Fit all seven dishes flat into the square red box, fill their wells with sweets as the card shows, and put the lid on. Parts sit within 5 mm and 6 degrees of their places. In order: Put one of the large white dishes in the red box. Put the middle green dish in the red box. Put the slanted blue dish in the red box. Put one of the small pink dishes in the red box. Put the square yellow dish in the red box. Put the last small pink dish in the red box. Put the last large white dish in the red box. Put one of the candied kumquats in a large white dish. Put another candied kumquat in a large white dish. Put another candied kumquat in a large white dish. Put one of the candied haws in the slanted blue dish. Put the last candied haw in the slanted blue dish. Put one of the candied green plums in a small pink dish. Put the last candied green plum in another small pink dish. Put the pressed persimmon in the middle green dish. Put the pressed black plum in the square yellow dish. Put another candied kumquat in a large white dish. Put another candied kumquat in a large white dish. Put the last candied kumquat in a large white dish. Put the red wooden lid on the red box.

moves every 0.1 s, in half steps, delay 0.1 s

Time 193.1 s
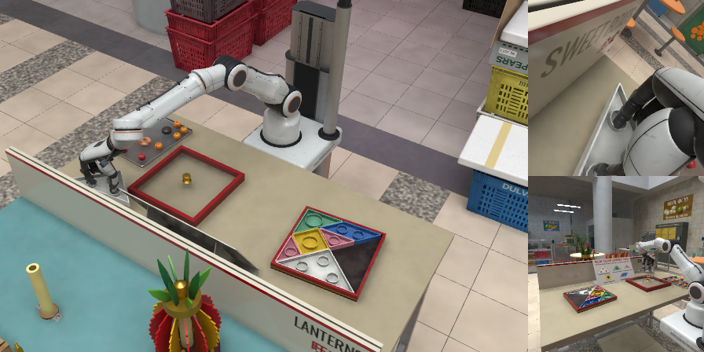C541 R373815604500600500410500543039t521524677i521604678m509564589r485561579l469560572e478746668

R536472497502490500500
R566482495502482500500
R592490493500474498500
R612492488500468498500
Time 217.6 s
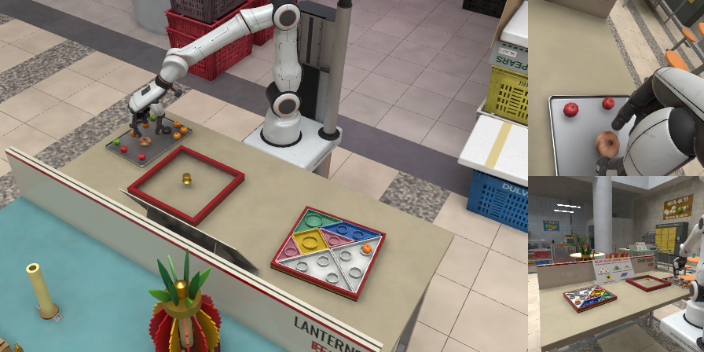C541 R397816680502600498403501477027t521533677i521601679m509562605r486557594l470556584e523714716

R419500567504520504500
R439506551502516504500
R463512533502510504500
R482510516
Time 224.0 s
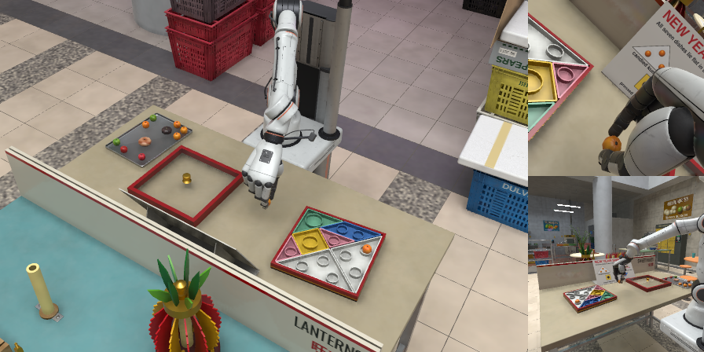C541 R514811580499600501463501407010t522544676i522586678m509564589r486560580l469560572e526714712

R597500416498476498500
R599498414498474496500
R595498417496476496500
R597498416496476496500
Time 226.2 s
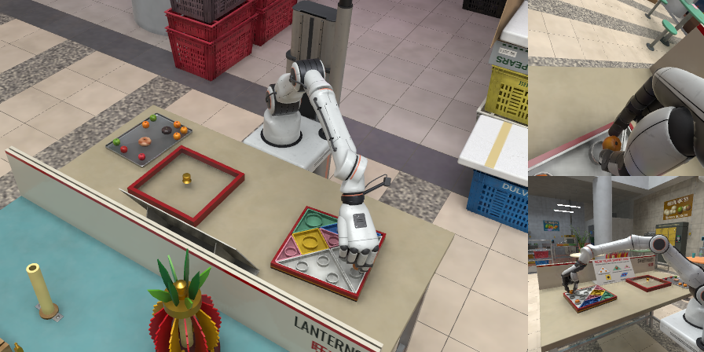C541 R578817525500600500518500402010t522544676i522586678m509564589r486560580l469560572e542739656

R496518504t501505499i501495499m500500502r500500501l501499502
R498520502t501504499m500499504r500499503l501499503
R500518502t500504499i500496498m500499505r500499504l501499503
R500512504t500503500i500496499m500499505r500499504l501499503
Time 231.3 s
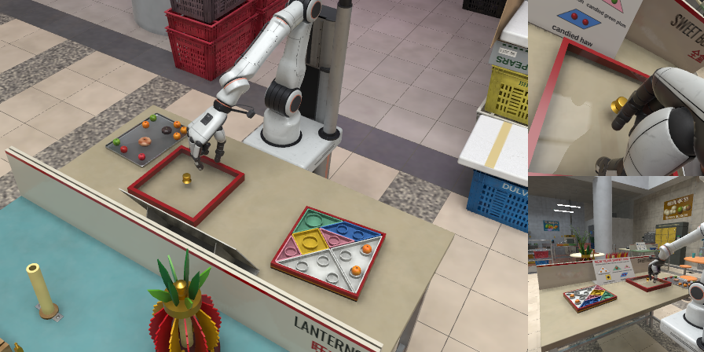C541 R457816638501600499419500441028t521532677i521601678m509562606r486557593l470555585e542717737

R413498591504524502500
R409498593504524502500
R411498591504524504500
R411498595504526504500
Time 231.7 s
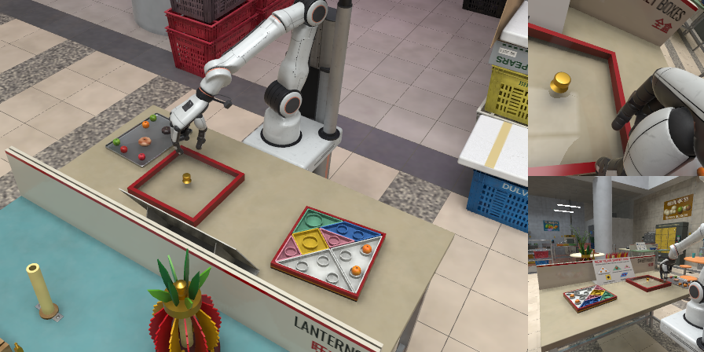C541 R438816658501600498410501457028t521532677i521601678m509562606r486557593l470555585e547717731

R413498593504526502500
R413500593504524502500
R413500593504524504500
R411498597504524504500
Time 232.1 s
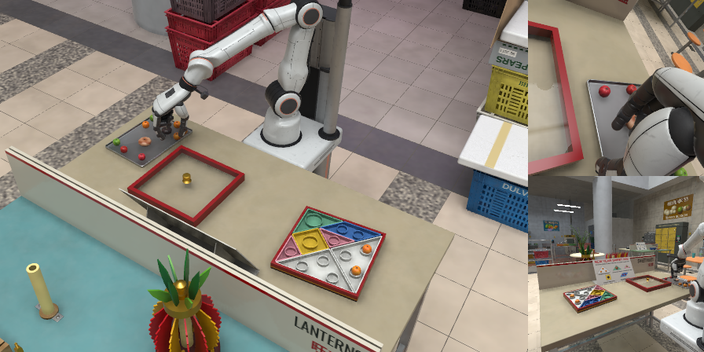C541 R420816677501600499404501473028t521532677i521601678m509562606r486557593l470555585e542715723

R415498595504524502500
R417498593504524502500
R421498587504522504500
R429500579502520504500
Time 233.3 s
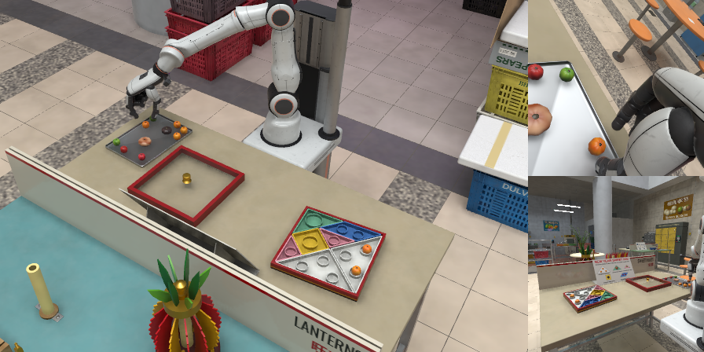C541 R392818708500600500400500500028t521532677i521601678m509562606r486557593l470555585e519714717

R500500498
hold
hold
hold
R502512492500502500500t500506500i500493500
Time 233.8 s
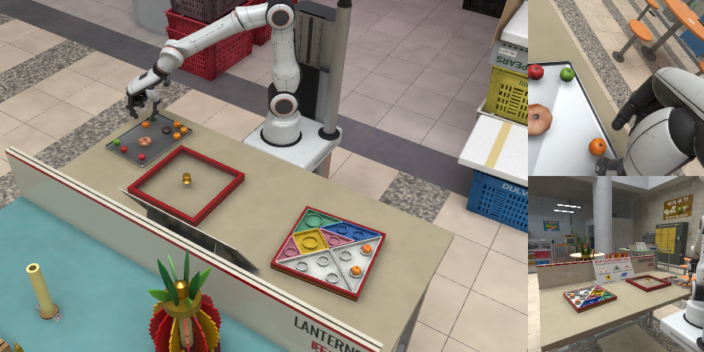C541 R391819708500600500400500500028t521532677i521601678m509562606r486557593l470555585e519714717

R502526484
R500532488t500505500i500493500
R500526496t500504500i501493500
R502518500498500502500t500504500i501493500
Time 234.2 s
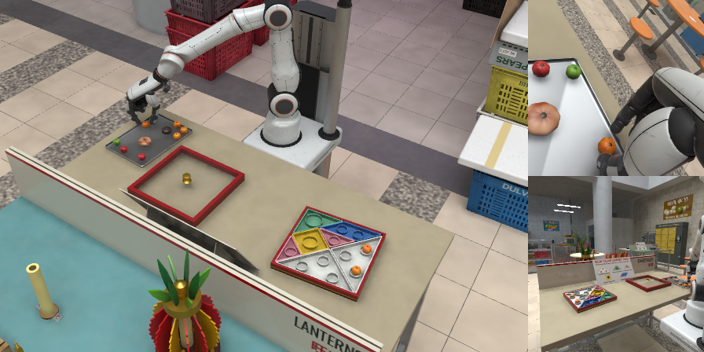C541 R391824706501600500400501501018t522538677i521593679m509562606r486557593l470555585e517714717

R502510500t500505500i501493500
Rt499505500i500493500
Rt500501499i500497499
Rt500505499i500494498m500500498r499501499l500500499
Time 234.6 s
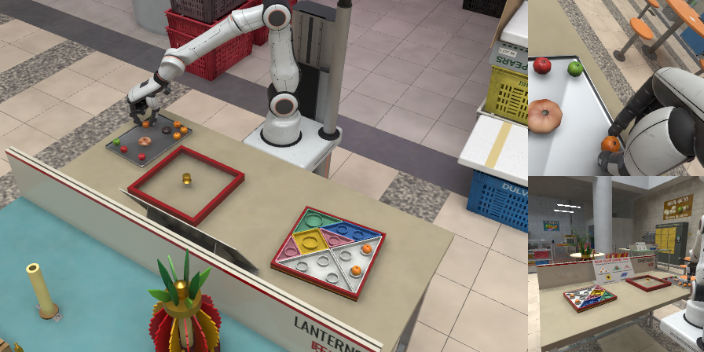C541 R391826706500600499400500501012t521542677i522587679m509562606r486557593l470555585e516714717

Rt501509498i501491497m500499495r499500496l501500496
R500498500t501511497i501490497r500500496l501501496
R500494500m500500495r500500496l501501496
R500484500t501511497i502488497m500500495r500500496l501501496
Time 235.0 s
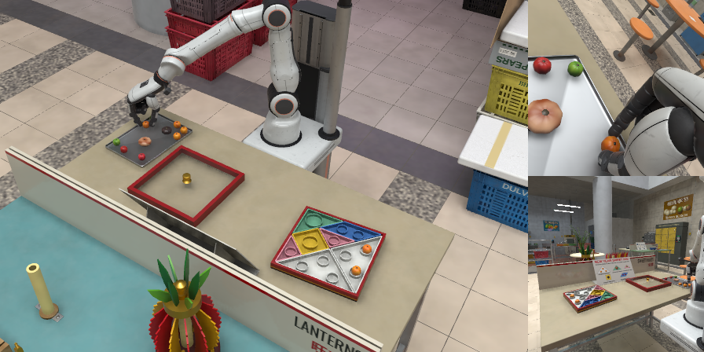C541 R391826706500600499400500501010t521542677i522586678m509561601r486557590l470556581e516714717

R502474500r500501496
R502464500m500500496r500501496l500501497
R500460500m500500496r500501496l500501497
R500472500
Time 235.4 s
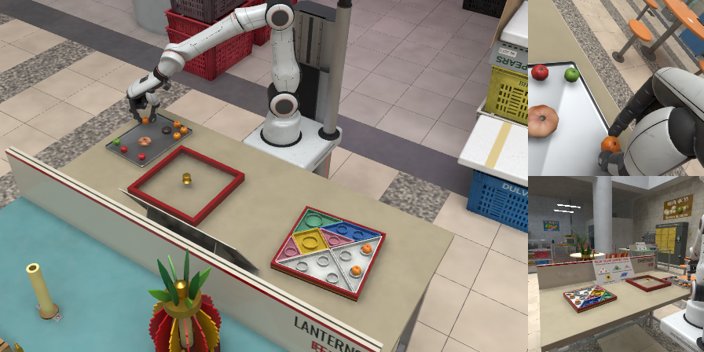C541 R391820706499600499400499501010t521542676i522586679m509562596r486558584l470557577e519714717

Rm500500496r500501497l500501497
hold
Rm500501497r499502498l500501498
R502498498
R510492488500498500500m500502498r499502499l500501499
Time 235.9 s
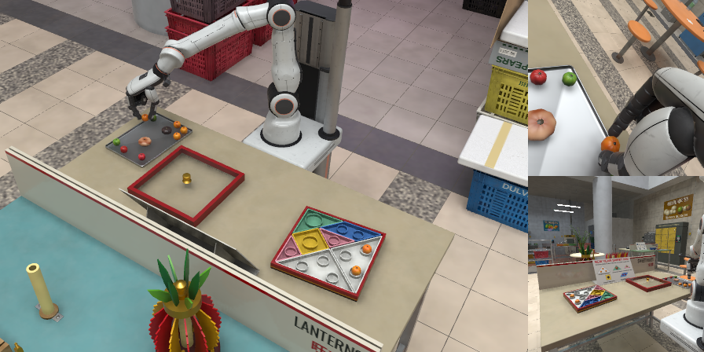C541 R391818706500600499400500501011t521542676i522586679m510563591r486559581l469559573e520714717

R522486472500494500500
R541490449500488500500
R557496431500484500500
R571498417500480500500
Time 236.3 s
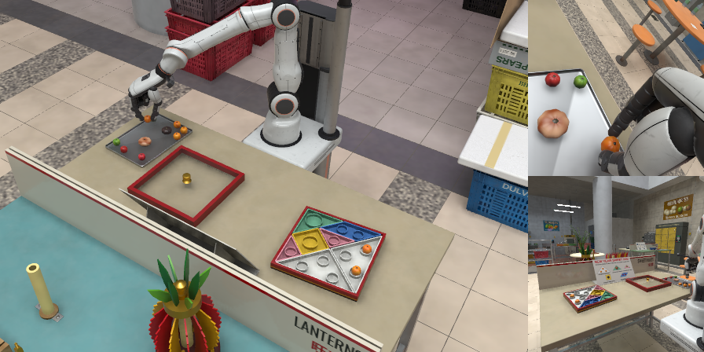C541 R396816700500600500400499496012t521542676i522586679m510565589r485561580l469560572e525714717

R577498409500478498500
R583500405500478498500
R583500405498478498500
R583500405498476498500
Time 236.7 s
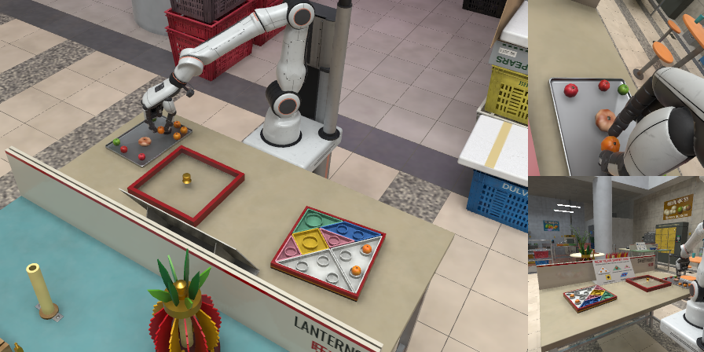C541 R412816681499600501402499481012t521542676i522586679m510565589r485561580l469560572e536714720

R583500405498476496500
R585500405496476496500
R585500407496476496500
R587500409498476496500
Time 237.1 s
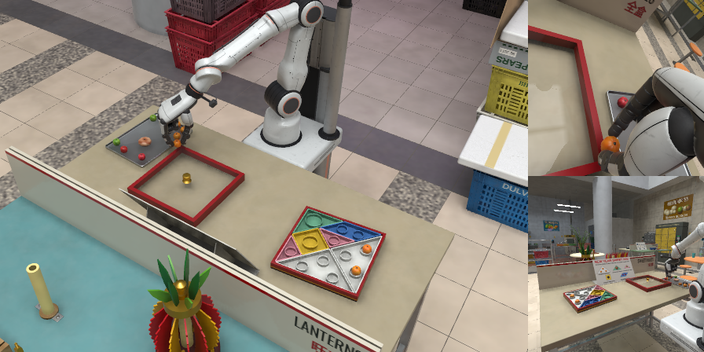C541 R430816661498600501406499465012t521542676i522586679m510565589r485561580l469560572e543716727

R585500411498476496500
R587500409496476496500
R589502411496476496500
R591500411498476496500
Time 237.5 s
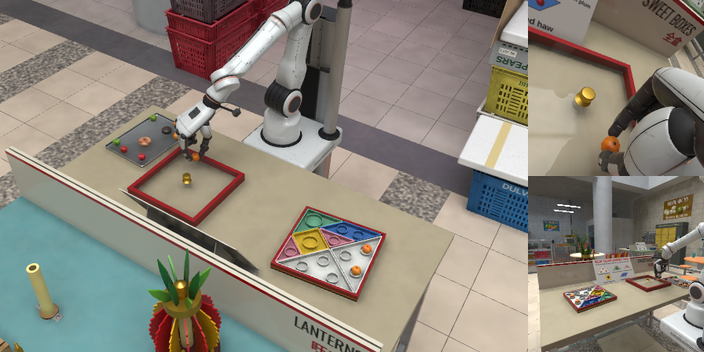C541 R449816642499600501414499449012t521542676i522586679m510565589r485561580l469560572e542716734

R589500413498476496500
R589500411498474496500
R591500411498474496500
R591502415498476496500
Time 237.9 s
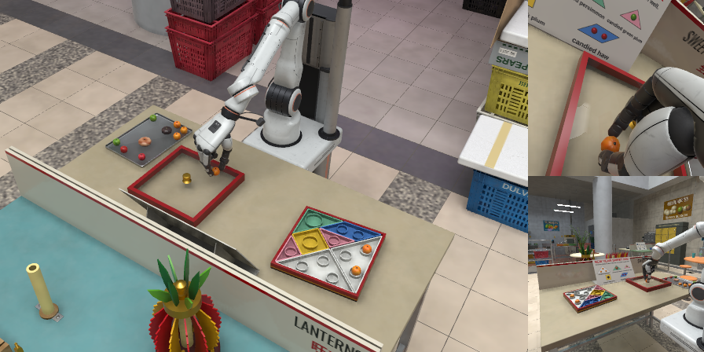C541 R469816623498600501425500434012t521542676i522586679m510565589r485561580l469560572e535716734

R593500415496476496500
R593500417496476496500
R593500417498476496500
R593500419498476496500
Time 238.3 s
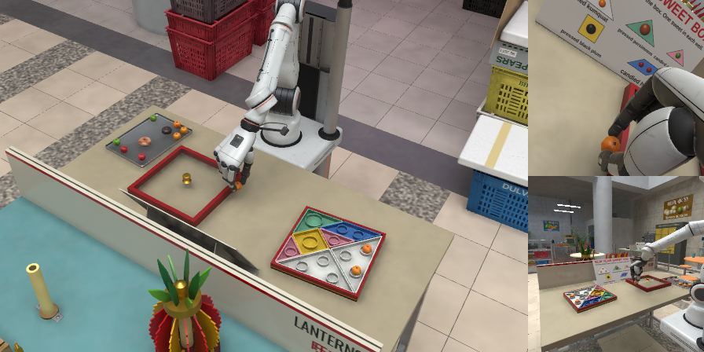C541 R489816605499600501437500422012t521542676i522586679m510565589r485561580l469560572e528714727

R595498419498474496500
R597498418498474496500
R593500421496476496500
R593500423496476496500
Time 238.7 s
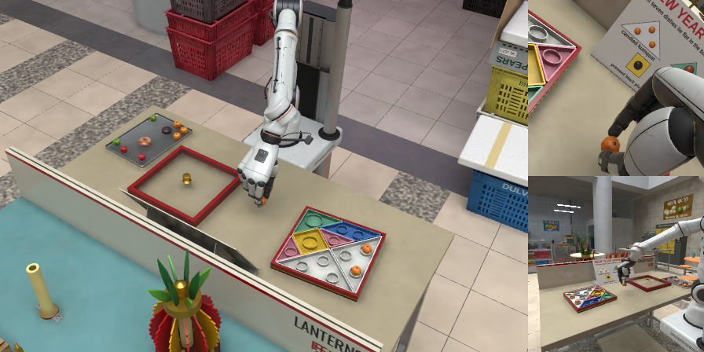C541 R509816587499600502453501412012t521542676i522586679m510565589r485561580l469560572e526714714

R595498423498476496500
R599498422498476496500
R597498426498476498500
R597498426496474498500
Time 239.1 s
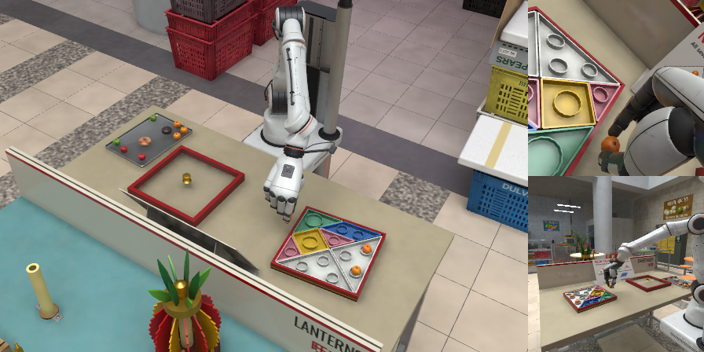C541 R531816570499600502469501405012t521542676i522586679m510565589r485561580l469560572e528715699

R597498426496474496500
R597498428498476496500
R599498428498476496500
R593498435496478498500
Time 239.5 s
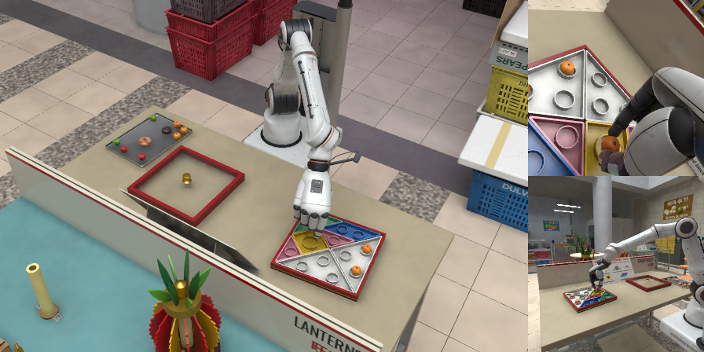C541 R552816555499600502487502401012t521542676i522586679m510565589r485561580l469560572e532720684

R579498445496480498500
R559502459496486496500
R538506473496490496500
R518504488
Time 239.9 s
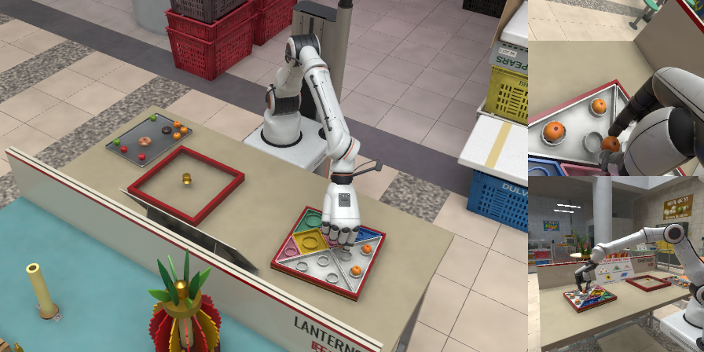C541 R570816543499600502502502400012t521542676i522586679m510565589r485561580l469560572e538727672

hold
R498498500
hold
Rt501509498i501490497r500501499
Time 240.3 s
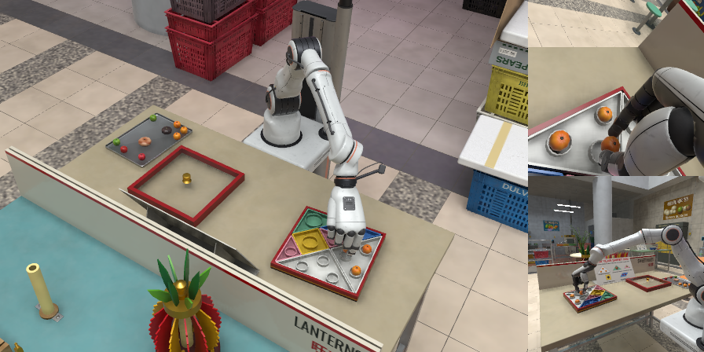C541 R572817541500600500504500400012t521542676i522586679m510565589r485561580l469560572e539728671

R498504502t501507499i501492498
R496510504t501506499i501493498m500499501r500500501l501499501
R496518504t501505499i501494498m499499503r500499502l501499502
R498520502i501495498m499499504r500499503l501499503
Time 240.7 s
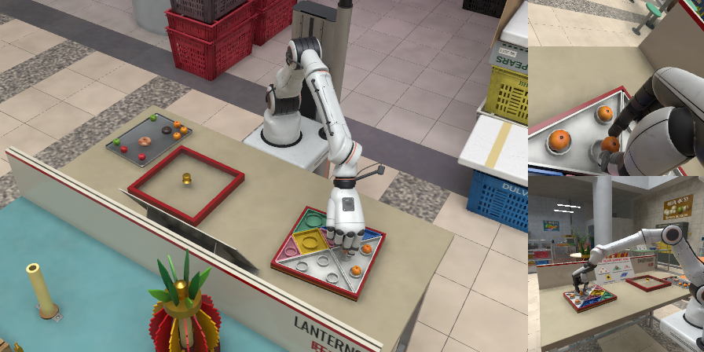C541 R572819541500600500504500400012t522542677i522586679m510564589r486561580l469559572e539728671

R498518502t500504499i500496499m500499505r500499504l501499503
R498512502m500499505r500499504l501499504
R500506502m500499504r500499503l501499503
R500502502m500500503r500499503l501499503
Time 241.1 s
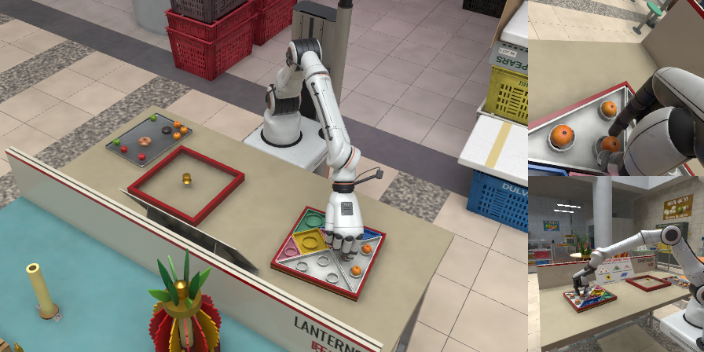C541 R572823541500600500504500400012t522542677i522586679m509562595r486559585l469558577e539728670

Rm500500503
Rr500499502
Rt500503500l500500501
R500498502m500500501
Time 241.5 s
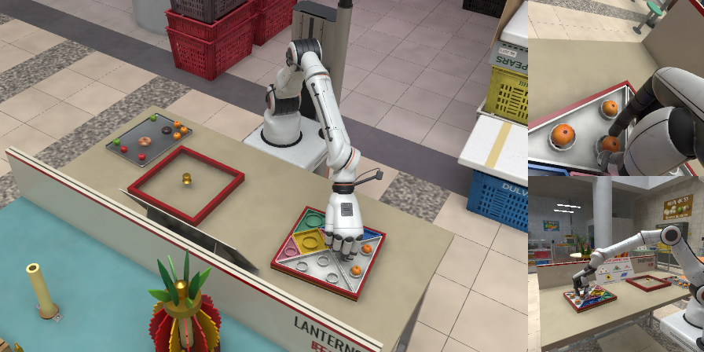C541 R572823541500600500504500400011t522541677i522586679m509562599r486558588l470557579e539728669

Rr500500501
Ri500497499m500500501l501500501
hold
R498496504
hold
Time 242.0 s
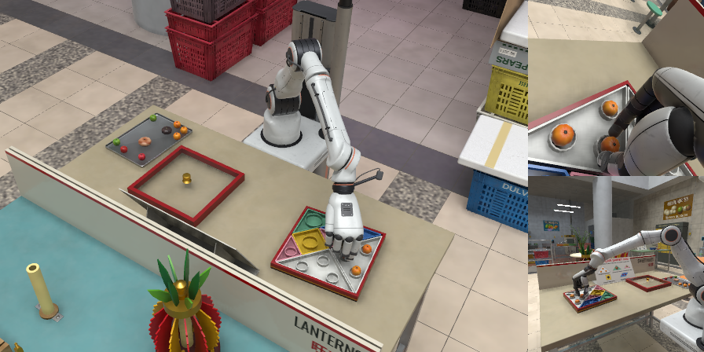C541 R572823541500600500504500400012t521541677i522586679m509562600r486558589l470556581e539728669

hold
hold
R500498502500504500500t500503499i500497499
R500498502500506500500t500501500i500499500
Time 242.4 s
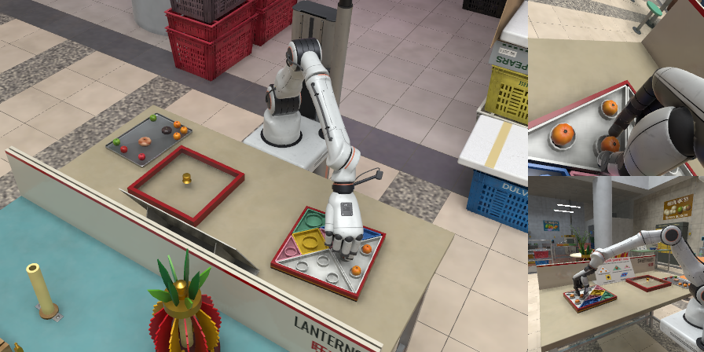C541 R572823541500600500504500400012t521541677i522586679m509562600r486558589l470556581e539728670

Rt500499500i500501500
R500494502t500499500i500501500
R500482502t500498500i500502500
R496466504t500497500i499503500
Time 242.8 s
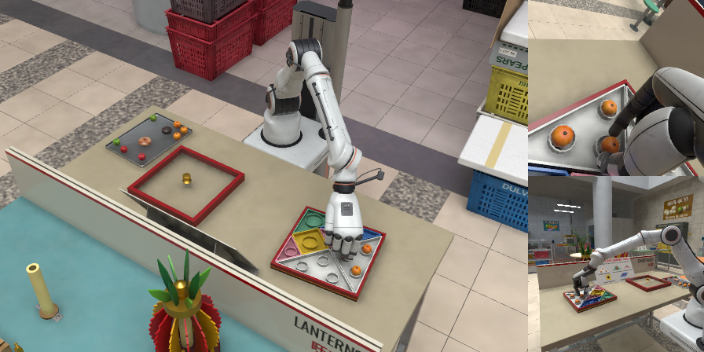C541 R572823541500600500501500400014t521539677i522587679m509562600r486558589l470556581e539728670

R486446512t500495500i499507500m500500501r500500501
R470438522t500492499i499512499m500500503r500500502l500499502
R445456539500508500500t500496499i500509499r500500503
R423482553500516500500t500499500i500505500m499500503l500500502
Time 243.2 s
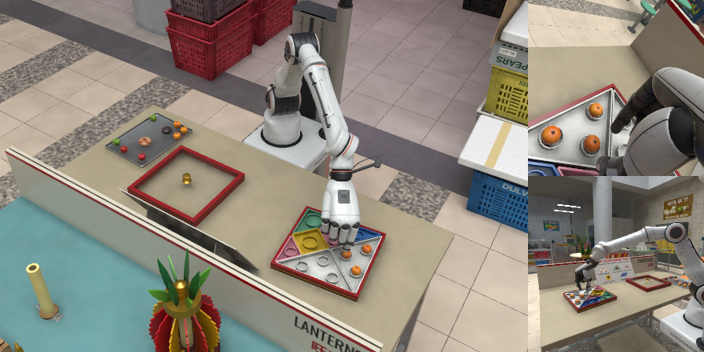C541 R567812544500600499501499400026t521533677i521597678m509562603r486558591l470556582e537725674

R407494565500518500500t500501500r500499502l500500502
R395496572502520500500t500501500
R393500574502522502500m500500501
R395500574502522502500
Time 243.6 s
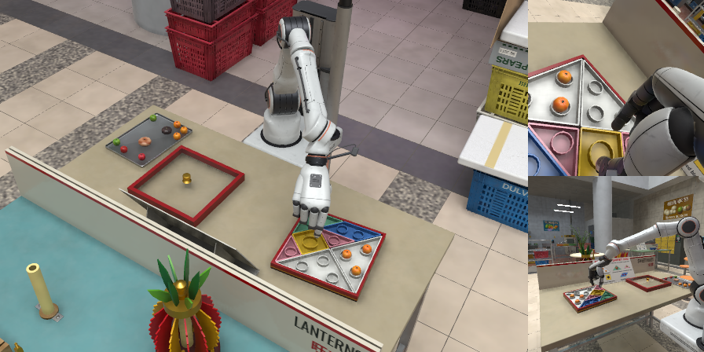C541 R546811558501600499486499401027t521533677i522600678m509562605r486557593l469556584e531718689

R393500574502522502500
R393498572504522502500
R391500576504522502500
R393500576502522502500
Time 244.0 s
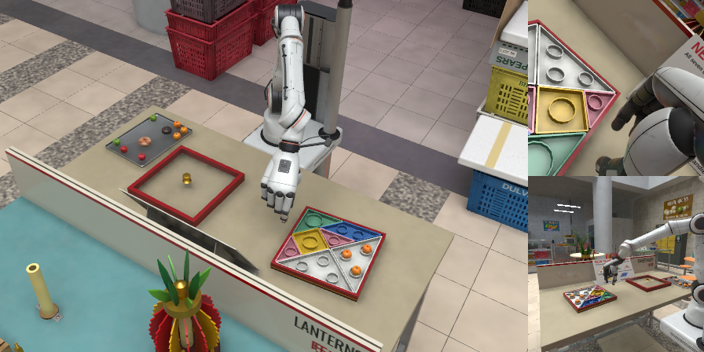C541 R523811573501600499470499405026t521533677i522600678m509562605r486557593l469556584e526715704

R395500574502522502500
R393500572504522502500
R393498572504522504500
R393498574502524504500
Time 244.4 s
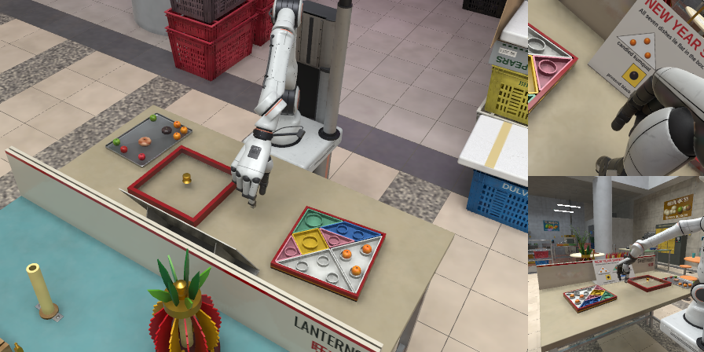C541 R500811589501600499455500411026t521533677i522600678m509562605r486557593l469556584e526713716

R393500574502522502500
R391500574504522502500
R393500572504522502500
R393500572502522504500
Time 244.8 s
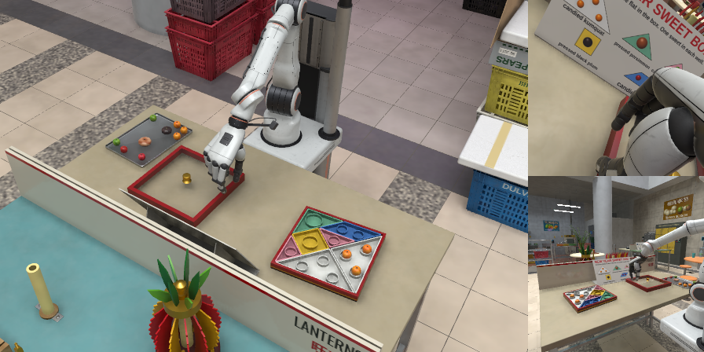C541 R477811604502600499441500420026t521533677i522600678m509562605r486557593l469556584e529714724

R393500574502522504500
R391500574502524504500
R391498572502524502500
R391500574502522502500
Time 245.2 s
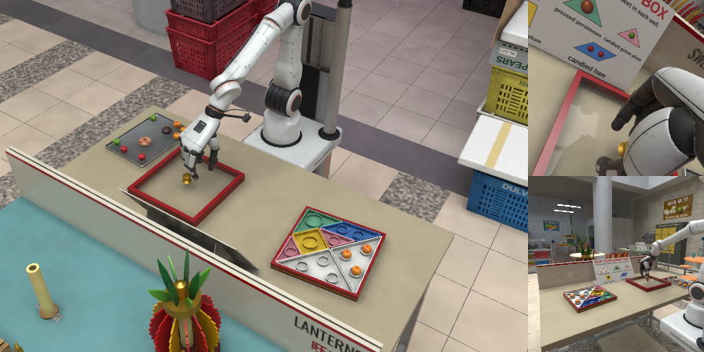C541 R454811619501600499428500431026t521533677i522600678m509562605r486557593l469556584e532714725

R391500576504522504500
R393500574504522504500
R389500574502524504500
R389500574502524502500
